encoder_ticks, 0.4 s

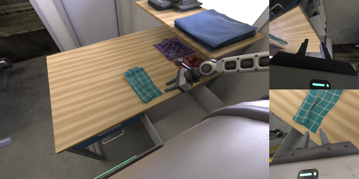R joints 25 90 -66 112 102 -21 -44, 352 -343 870, 39 42 -82, 73 -69 0, 35. L joints 93 101 -116 131 74 -38 -1, 354 321 967, 48 -31 -82, 55 84 0, 40. Torso joints 483. Base. Head -26 54. Camera 105 -32 1346, 52 -25 -81, -43 -90 0
2329,3072,1292,3322,3209,1811,1548,35,3100,3192,733,3538,2891,1616,2042,40,483,0,0,2048,1755,2668

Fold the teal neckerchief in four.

2333,3054,1295,3312,3189,1801,1566,35,3101,3192,733,3537,2891,1616,2042,40,483,0,0,2048,1756,2668
